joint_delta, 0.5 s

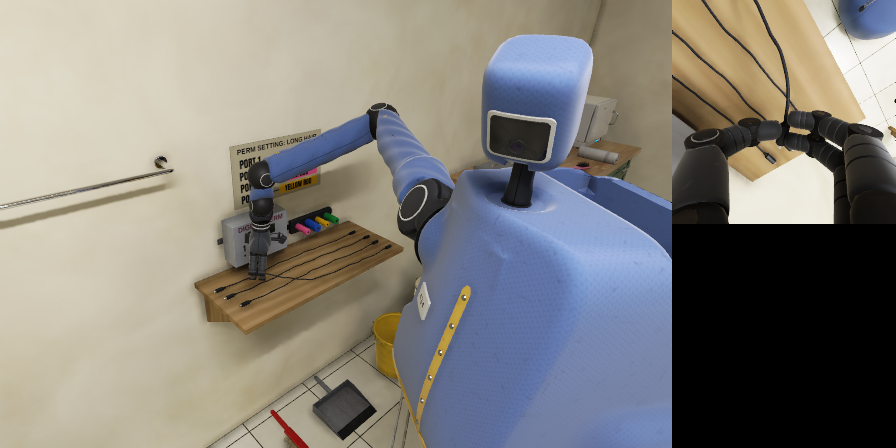R joints 32 100 -50 117 -67 -2 27, 472 -695 970, 8 0 -100, 11 99 1, 4, tips 0 -14 158, 15 13 159, -15 12 160. Torso joints 791. Base. Camera 418 520 1778, -15 -88 -45, -99 15 3

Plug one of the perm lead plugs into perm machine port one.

R528484487437459500771496t500513492i500490495m500486493 B500500500
